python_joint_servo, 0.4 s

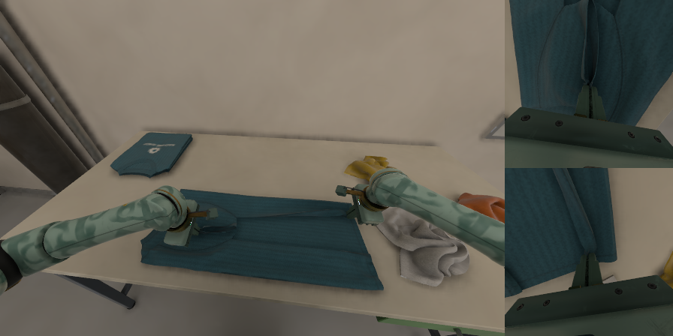R joints 65 51 -67 100 84 -92 -17, 545 -283 846, 29 1 -96, 96 1 29, 2. L joints 49 52 -59 130 82 -113 13, 420 221 852, 29 0 -96, -96 -1 -29, 2. Torso joints 294. Base. Head 7 40. Camera 168 10 1339, 76 9 -64, 12 -99 0
right.servo_j([1.130, 0.897, -1.167, 1.754, 1.472, -1.602, -0.293])
right.gripper.move(0.002)
left.servo_j([0.846, 0.916, -1.022, 2.267, 1.427, -1.964, 0.218])
left.gripper.move(0.002)
torso.move(0.294)
base.move(0.000, 0.000, 0.000)
head.move(0.122, 0.699)

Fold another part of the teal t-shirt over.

right.servo_j([1.125, 0.908, -1.168, 1.773, 1.468, -1.600, -0.284])
right.gripper.move(0.000)
left.servo_j([0.840, 0.924, -1.026, 2.286, 1.422, -1.966, 0.232])
left.gripper.move(0.000)
head.move(0.125, 0.699)
